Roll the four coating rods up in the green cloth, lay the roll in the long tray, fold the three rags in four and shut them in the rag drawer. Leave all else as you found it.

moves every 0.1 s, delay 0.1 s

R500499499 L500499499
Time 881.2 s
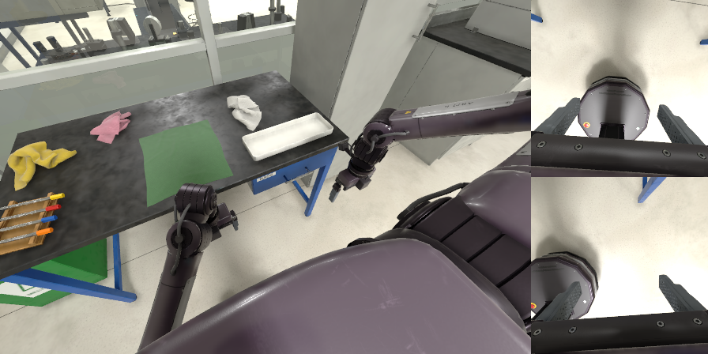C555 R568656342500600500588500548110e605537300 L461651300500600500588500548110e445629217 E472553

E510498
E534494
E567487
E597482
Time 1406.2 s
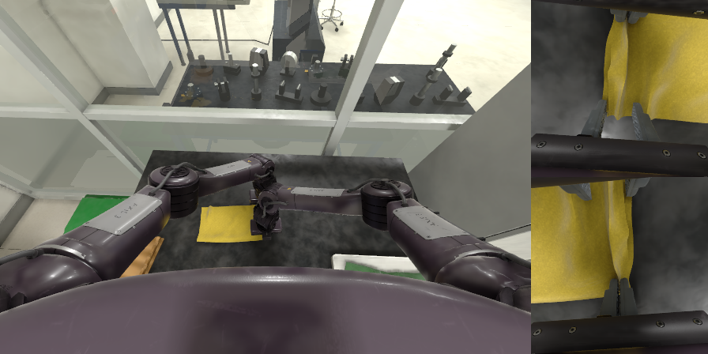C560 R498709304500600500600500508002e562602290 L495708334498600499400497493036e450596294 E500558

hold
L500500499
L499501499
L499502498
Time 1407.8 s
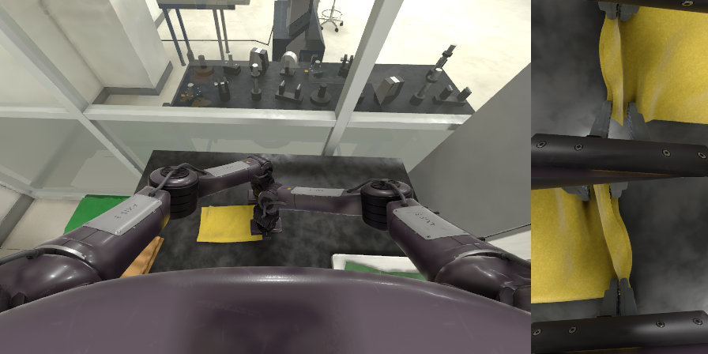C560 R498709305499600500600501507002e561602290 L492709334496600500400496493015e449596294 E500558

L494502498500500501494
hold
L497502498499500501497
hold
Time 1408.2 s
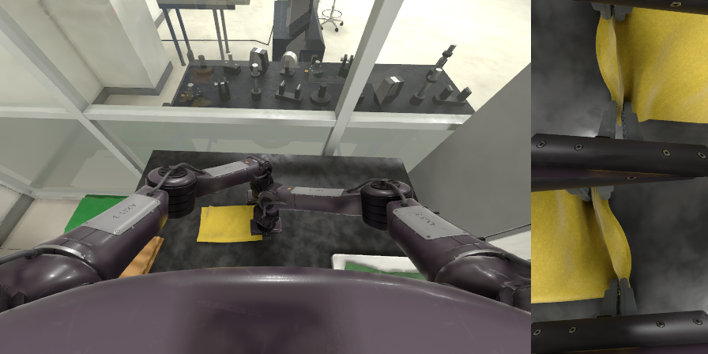C560 R498709305499600500600501508002e561602290 L491709334495600500400495493004e449596294 E500558

L497503498500500500497
hold
hold
hold
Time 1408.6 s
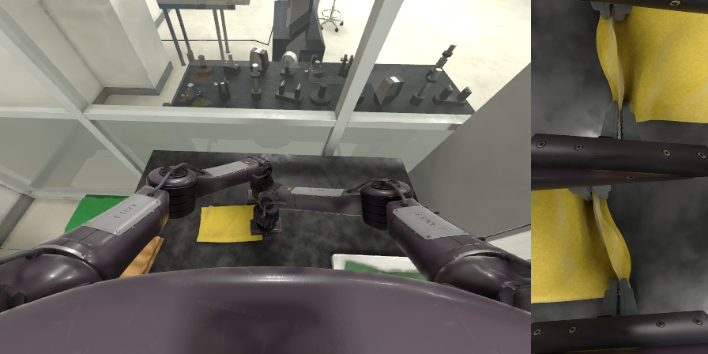C560 R498709305499600500600501507002e561602290 L491709334495600499400495493003e449596294 E500558

hold
R500500499 L498500498500499500500
R499496499500499499500 L499497499500498499500
R498490499500498499500 L500491500500497498500
R497485498500498500500 L501484499501497497500
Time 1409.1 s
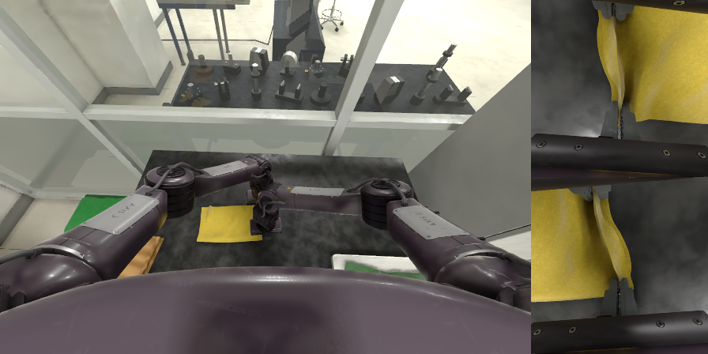C560 R497707304500600500600500509002e562601290 L492707334496600499400496491003e447596294 E500558

R497481498500498500500 L500480498501497497500
R495479498500497500500 L498478499500497498500
R495481499 L496480499
R496484500500498499500 L496484499500498500500
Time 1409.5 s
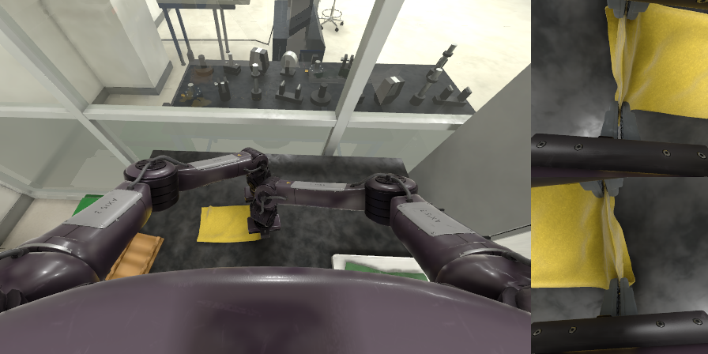C560 R496698304500600500599500512002e563599292 L491698334499600500401499487003e438592297 E500558

R497488500 L497489499
R497492499500499500500 L497493499500499500500
L499496498
hold
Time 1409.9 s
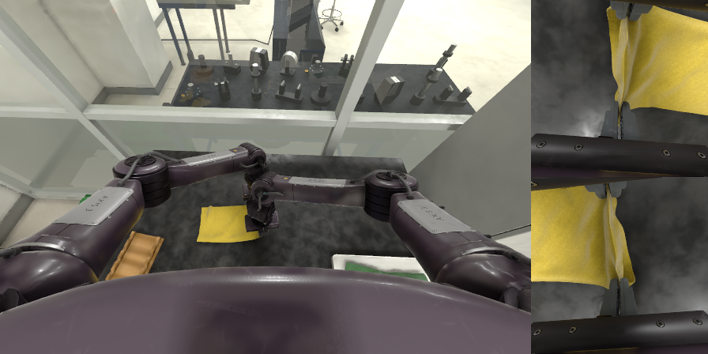C560 R494695304500600500599500514002e562598292 L490695333499600500401499486003e436591297 E500558

hold
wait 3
R501500499 L501500499
hold
hold
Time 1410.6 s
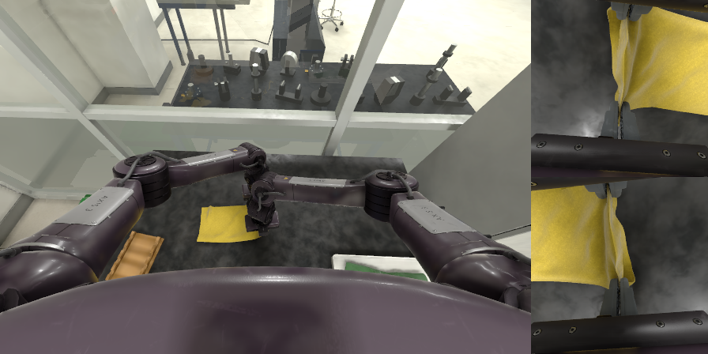C560 R495695304500600500599500514002e563598292 L490695334499600500401499486003e436591297 E500558

hold
R499496499500499500500 L498495499500499499500
R497491500500498499500 L495490499500497499500
R494483500500496498500e492491508 L491483499501495498500
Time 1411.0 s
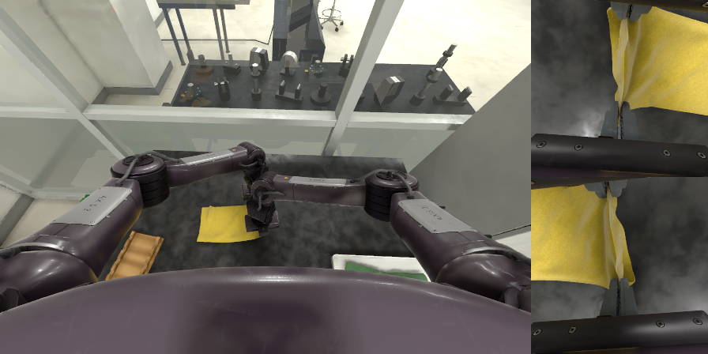C560 R494694304501600500599500515002e562598292 L489694334500600500401500484003e435591297 E500558

R492475500501493498500e490488510 L487476498501494498500
R491470500501492497500e487483512 L484470499501492497500
R492468501501491497500e484476515 L484467498500491497500
R494467501501491496500e484468518 L485467497500491497500
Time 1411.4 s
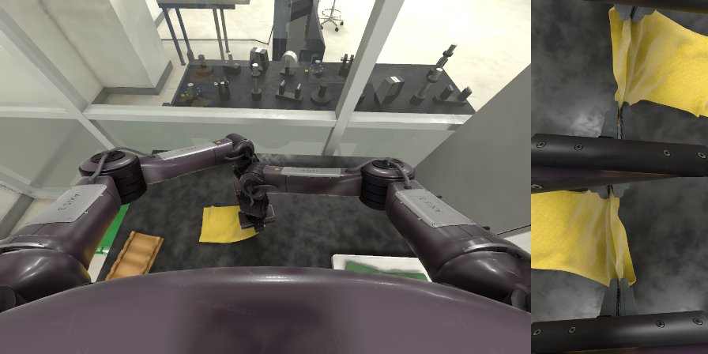C560 R491683305504600501597496525002e559593296 L484683334504600502404504474003e424588297 E500558

R496467501500491496500e484465517 L486468498501491497500
R498469502501489497500e486463515 L486469498501489497500
R500470503501487497500e488461513 L487469498501487497500e476485496
R502470503502486496500e488460510 L487470497502486496500e477481496
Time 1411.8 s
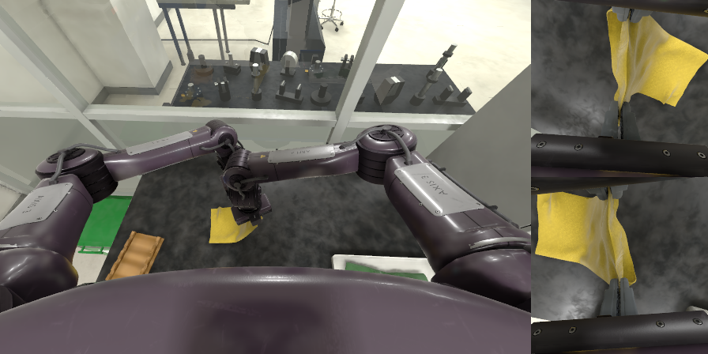C560 R489669306508600504591491540002e553577304 L477669333508600504409509459003e412583294 E500558

R503470504502485496500e489458508 L487470496503485496500e477478495
R503472504502484496500e490460505 L487472494502484497500e479480494
R503473504502484496500e492463502 L488473494502484497500e482485493
R503473505503484497500e493464500 L492473495502484497500e483485493
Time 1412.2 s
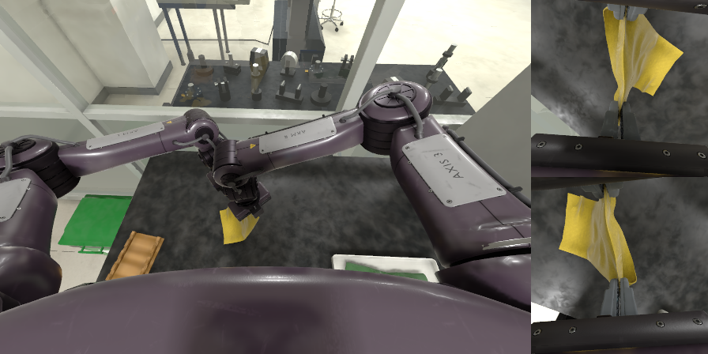C560 R490656308513599510578484560002e548560307 L471656331512599510422516439003e400574292 E500558

R504474506503484497500e494465498 L496474495503484497500e487483495
R506475506503484497500e496465497 L499475494503484497500e490482497
R507477506503484498500e499465495 L502477493503484497500e496482500
R510478506503484498500e503466494 L504478493503484498500e498481503
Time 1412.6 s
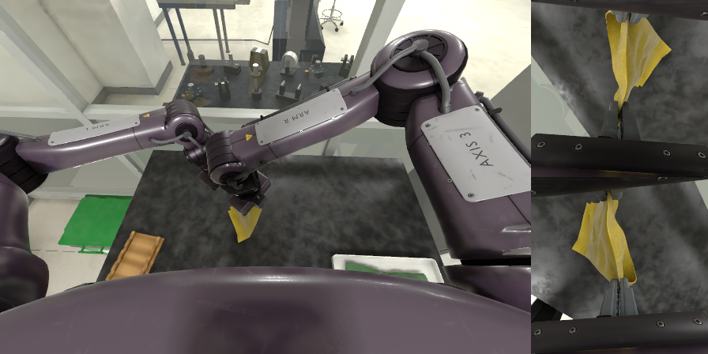C560 R492645311514597518560478577002e546543307 L469645329514597518440522423003e394567289 E500558

R513478506503484498500e510472494 L505478493503484498500e502481503
R515479507503485498500 L506479493503484498500e504481505
R516480507504485498500 L507480492504484498500e505482506
R517481507504484498500e521483495 L508482492504484499500e510481509
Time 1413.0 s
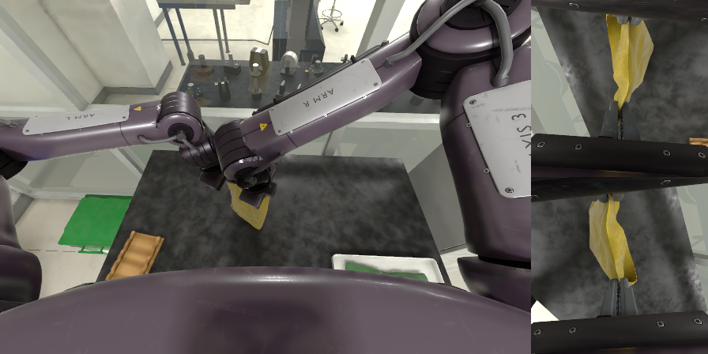C560 R497635315512596526540472587002e550530304 L471635327511596526461528412003e394557290 E500558

R518483507503484499500e523482495 L510483491503484499500e515480512
R519485508503484499500e527485494 L514484492503484499500e522478516
R521487506504484499500e533494494 L517487491503484500500e529479517
R521487506504486500500e534496493 L519487492503485500500e533478517
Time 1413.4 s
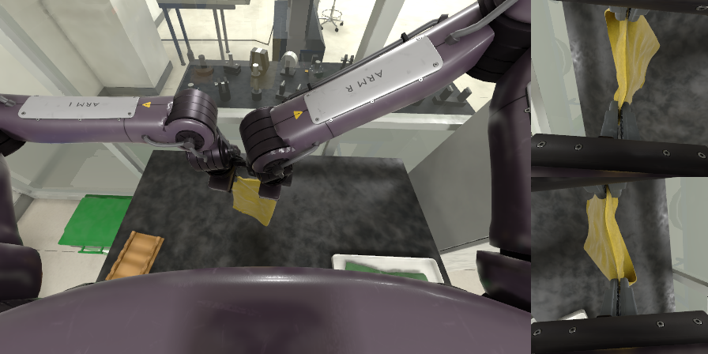C560 R506628319505594534513466593002e564522301 L477628323505594534486534407003e404546297 E500558

R519490505503488500500 L519489492503487500500e533478514
R514493503502491499500 L514493494502491500500e525484509
R508496501501495499500 L507496496501495500500e515489504
L502498498501497499500e505493501
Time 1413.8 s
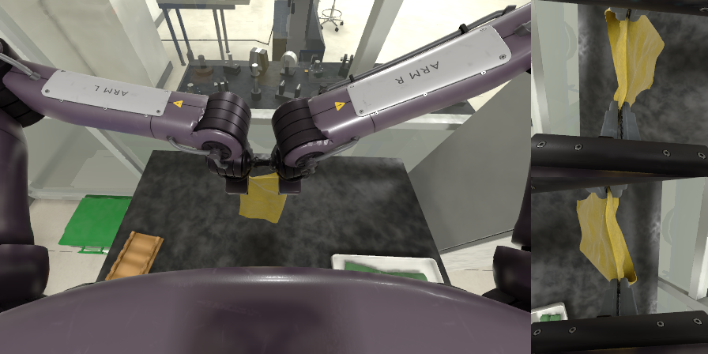C560 R511625321501593537501463593002e572521298 L482625321499593537499537407003e412540301 E500558

Le500498500
hold
hold
R501499499
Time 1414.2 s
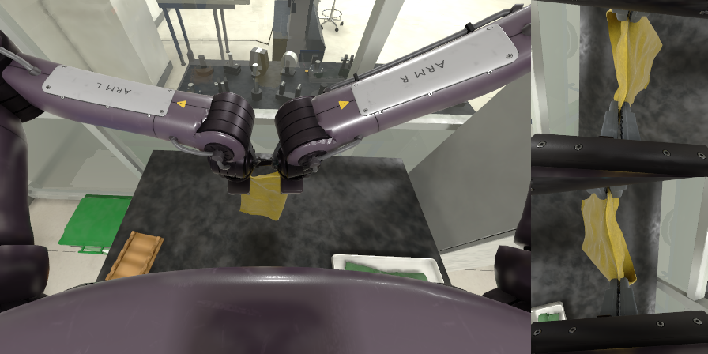C560 R512625321501593537500463593002e574520298 L483624321500593538501538407003e415538301 E500558

hold
hold
hold
hold
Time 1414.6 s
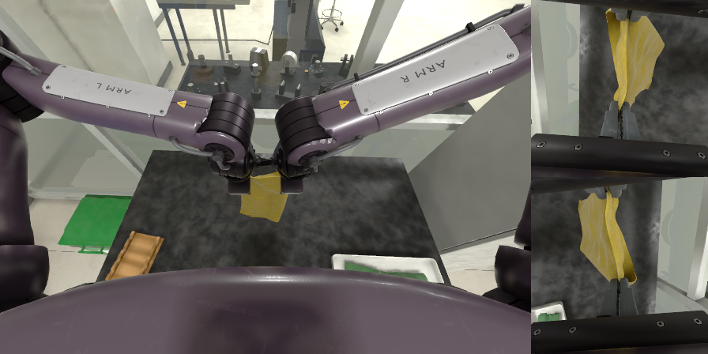C560 R512624321501593537500463593002e573520298 L483624321500593538501538407003e414538301 E500558

hold
hold
hold
hold
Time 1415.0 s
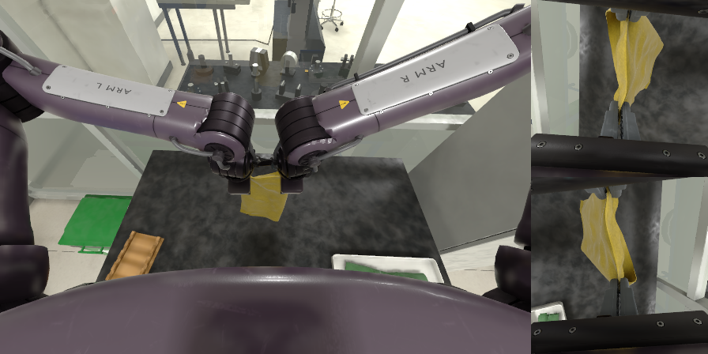C560 R512624321501593537500463593002e574520298 L483624321500593538500538407003e415538301 E500558

hold
hold
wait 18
B500500498
B500499494
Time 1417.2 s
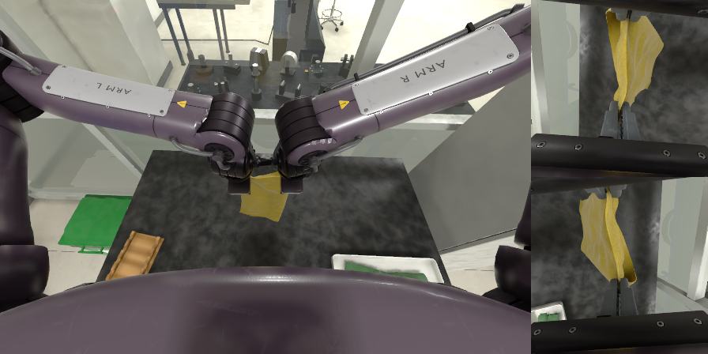C560 R512624321501593537500463593002e574520298 L483624321500593538501538407003e415538301 E500558

B500497487
B500496480
B500495473
B500493467
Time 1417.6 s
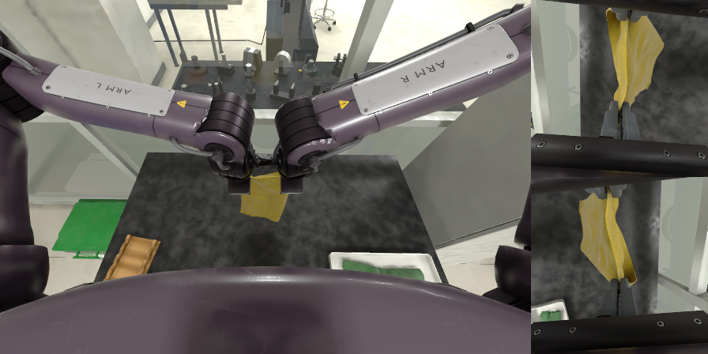C560 R512624321501593537500463593002e575520297 L483624321500593538501538407003e417538302 E500558

B499492461
B499491456
B499490450
B499489444
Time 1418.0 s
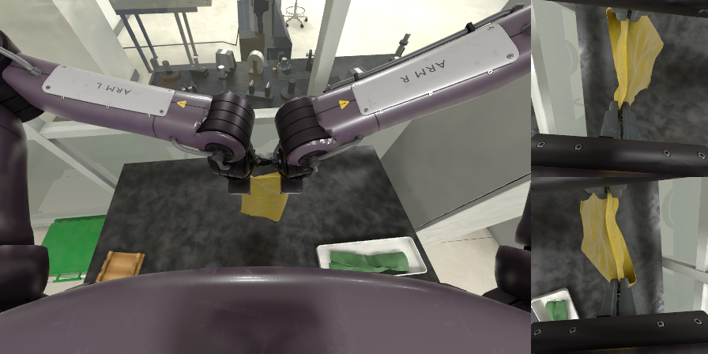C560 R512624321501593537500463593002e574520297 L483624321500593537501537407003e415538301 E500558

B499488439
B499487436
B499487432
B499486428
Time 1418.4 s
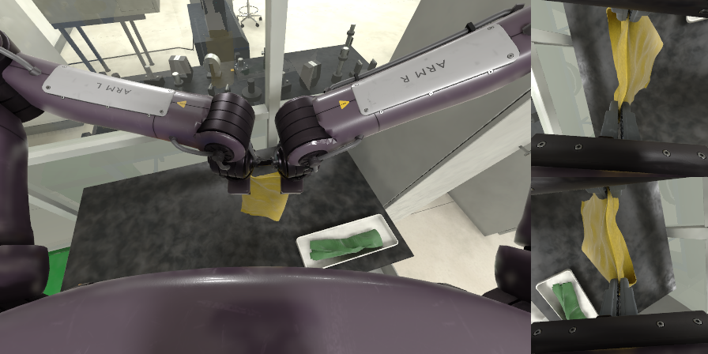C560 R512624321501593537500463593002e574520297 L483624321500593538501538407003e415538301 E500558

B499485424
B498485422
B498484420
B499484419
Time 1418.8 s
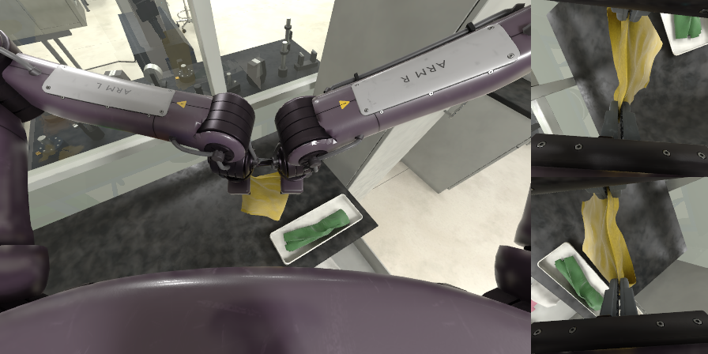C560 R512624321501593537500463593002e574520297 L483624321500593537501537407003e415538301 E500558

B499484419
B498484418
B498484418
L500499497 B498484419
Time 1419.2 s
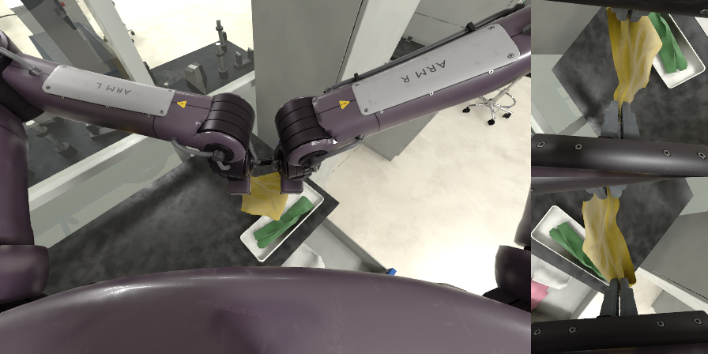C560 R512624321501593537500463593002e574520297 L483624321500593537501537407003e415538301 E500558

B498484421
B499485423
B499486425
B499486428
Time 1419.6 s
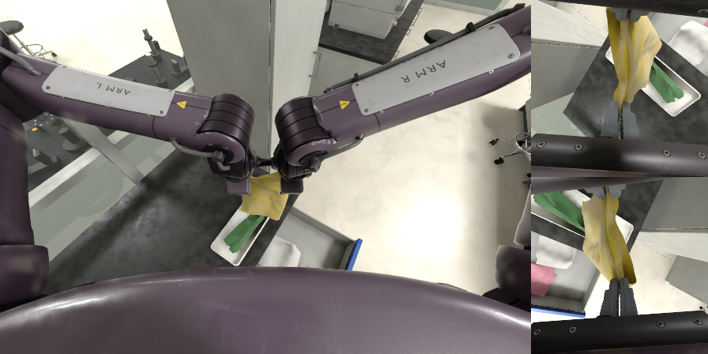C560 R512624321501593537500463593002e573520297 L483624321499593538501538407003e414538301 E500558

B499486432
B499487436
B499488440
B499489444
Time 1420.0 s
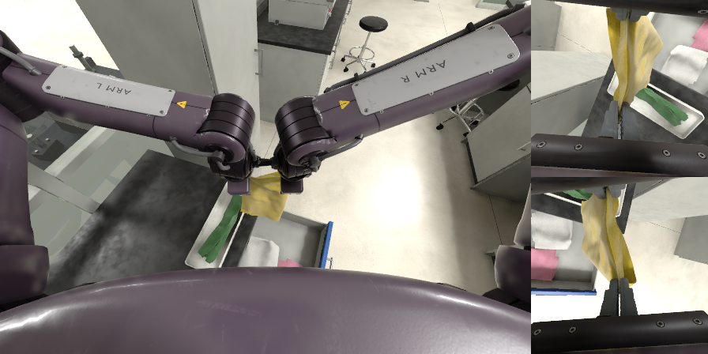C560 R512624321501593537500463593002e573520297 L483624321499593538501538407003e415538301 E500558

B499490450
B499492456
B499493462
B500494468
